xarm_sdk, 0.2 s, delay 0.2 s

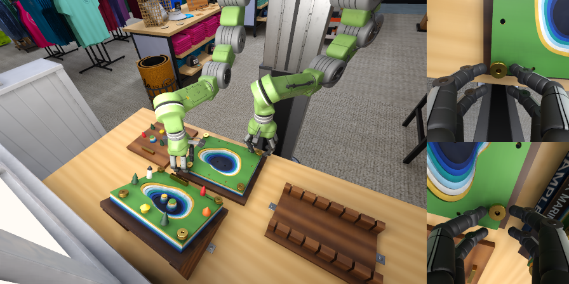R 590 -140 69, 1 -3 -100, 93 38 0, 31, tips 18 -23 147, 18 24 147, -18 23 147, -18 -24 147. L 391 71 69, -4 -1 -100, 11 -99 0, 32, tips 19 24 147, 18 -24 147, -18 -23 146, -18 23 146. Base. Camera 873 235 622, -55 -44 -71, -54 83 -10
right.set_servo_cartesian([589.6, -140.5, 68.7, -179.9, 1.8, 112.2])
right.set_gripper_position(209)
right.move_thumb(18.4, -23.1, 146.5)
right.move_index(18.4, 23.9, 147.0)
right.move_middle(-18.4, 23.5, 146.6)
right.move_ring(-18.4, -23.6, 146.5)
left.set_servo_cartesian([390.7, 70.9, 68.6, 179.8, 2.1, 6.1])
left.set_gripper_position(215)
left.move_thumb(18.8, 24.0, 147.1)
left.move_index(18.4, -23.9, 147.0)
left.move_middle(-18.4, -22.9, 146.4)
left.move_ring(-18.4, 22.8, 146.3)
base.move(0.0, 0.0, 0.0)

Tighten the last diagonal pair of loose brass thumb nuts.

right.set_servo_cartesian([599.6, -129.7, 69.0, -180.1, 1.8, 163.7])
right.set_gripper_position(213)
right.move_thumb(18.4, -23.5, 147.2)
right.move_index(18.4, 24.5, 147.0)
right.move_middle(-18.4, 23.4, 146.2)
right.move_ring(-18.4, -23.7, 146.5)
left.set_servo_cartesian([398.6, 58.0, 68.3, 179.8, 2.1, 57.9])
left.set_gripper_position(216)
left.move_thumb(18.9, 24.1, 147.1)
left.move_index(18.4, -24.0, 146.9)
left.move_middle(-18.4, -23.2, 146.5)
left.move_ring(-18.4, 23.1, 146.4)
base.move(0.1, 0.0, 0.0)
